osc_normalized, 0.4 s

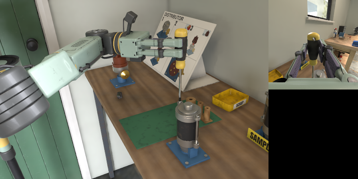R 700 -177 312, 73 -68 3, -68 -73 1, 32. Base. Camera 457 -702 497, 20 86 -47, 96 -27 -9

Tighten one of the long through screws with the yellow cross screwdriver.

[0.000, 0.000, 0.000, -0.002, -0.002, -0.057, 1.00, 0.000, 0.000, 0.000]
